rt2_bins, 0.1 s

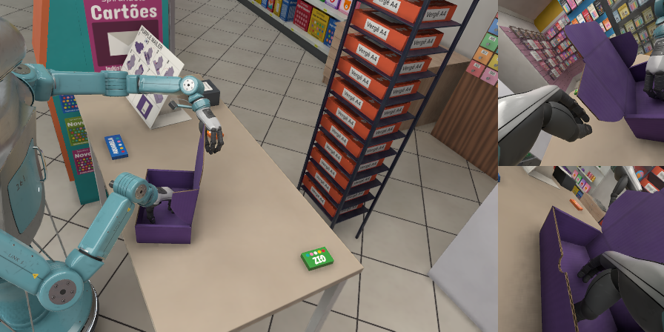R 511 -5 17, 0 0 -100, 75 66 1, 57, tips 15 11 125, 21 83 126, 4 83 125. L 666 181 132, 5 -33 -94, -61 74 -29, 5, tips 15 -36 125, 21 -56 126, 4 -57 125. Base. Camera 567 -792 897, 19 74 -64, 98 -13 13

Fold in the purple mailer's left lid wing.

0 128 128 128 128 128 128 112 128 129 127 128 128 128 128 127 128 121 126 128 128 128 128 255 128 127 128 128 128 128 128 129 128 128 128 128
